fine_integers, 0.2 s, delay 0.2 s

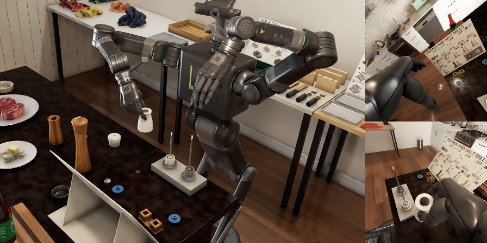R 333 -65 250, -35 36 -87, 72 70 -1, 25, tips 15 19 124, 14 73 125, 6 45 63, -10 42 56, -22 41 51. L 398 278 491, 0 0 -100, -100 0 0, 96, tips 15 12 123, 21 -106 124, 4 -106 125, -13 -107 122, -28 -104 102. Base. Camera 1270 932 1056, -65 -56 -52, -68 73 7
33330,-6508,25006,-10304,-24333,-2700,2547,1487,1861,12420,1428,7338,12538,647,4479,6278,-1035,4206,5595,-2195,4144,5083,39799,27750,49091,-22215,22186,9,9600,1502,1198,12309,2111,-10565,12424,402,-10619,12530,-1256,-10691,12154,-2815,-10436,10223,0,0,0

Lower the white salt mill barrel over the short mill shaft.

32702,490,27822,-9950,-24452,-2628,1029,1735,4487,11827,1819,4703,11815,648,4481,6269,-1057,4228,5581,-2124,4060,5149,39819,27884,49060,-22221,22195,-5,9600,1501,1197,12309,2112,-10565,12424,402,-10619,12530,-1257,-10691,12154,-2816,-10436,10223,-5,7,0
